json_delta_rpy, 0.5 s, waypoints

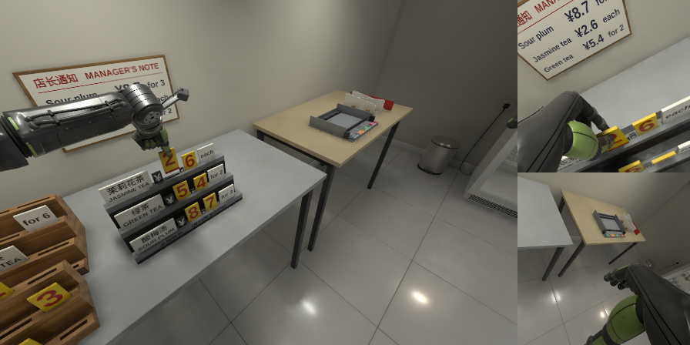R 412 -337 476, 0 0 -100, 100 0 0, 96, tips 15 -12 123, 21 106 124, 4 106 125, -13 107 122, -28 104 102. L 618 374 265, 17 -12 -98, -59 -81 -1, 0, tips 15 -39 124, 16 -55 125, 7 -44 64, -10 -41 58, -21 -40 53. Base. Head 9 37. Camera 109 12 611, 79 12 -61, 15 -99 0

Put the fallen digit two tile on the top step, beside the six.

{"right": {"position": {"x": -0.1, "y": 0.8, "z": 0.2}, "thumb": {"thumb_x": 0.0, "thumb_y": 0.1, "thumb_z": 0.0}}, "left": {"position": {"x": 3.9, "y": 12.8, "z": -5.0}, "rotation": {"roll": 0.5, "pitch": 0.2, "yaw": 1.5}, "thumb": {"thumb_x": 0.3, "thumb_y": -8.2, "thumb_z": -2.9}, "index": {"index_x": 1.1, "index_y": 8.0, "index_z": -2.7}, "middle": {"middle_x": -0.1, "middle_y": 0.1, "middle_z": 0.7}, "ring": {"ring_x": -0.1, "ring_y": -0.1, "ring_z": -0.3}, "little": {"little_x": 0.3, "little_y": -0.1, "little_z": 0.1}}}
